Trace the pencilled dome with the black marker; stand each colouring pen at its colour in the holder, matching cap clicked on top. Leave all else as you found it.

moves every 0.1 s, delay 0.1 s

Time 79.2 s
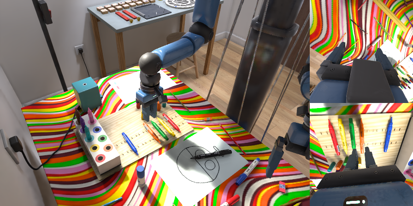C543 R493656404498599489425491434023e547598472 L576614313485594469410500543094e623597391

R529507506489506485500
R527509505489506486500
R520510503491505489500
R511510502494503492500
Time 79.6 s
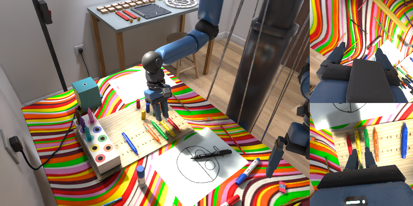C543 R506659407517594471418497443023e554598479 L576614313485594469410500543094e623597391

R505506501497502496500
hold
R500500500500500500500
hold
R500501500
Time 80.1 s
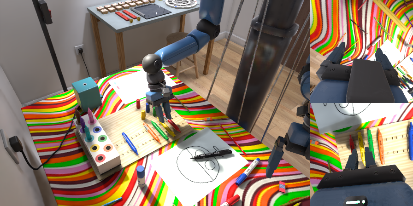C543 R509662407523591464416500446023e555598480 L576614313485594469410500543094e623597391

R500507500
R499514500
R499518500
R500518500
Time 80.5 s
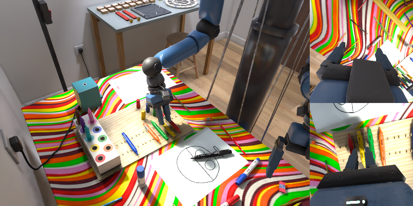C543 R509665407523591465416500446023e555598480 L576614313485594469410500543094e623597391

R500512501
R500505501
hold
hold
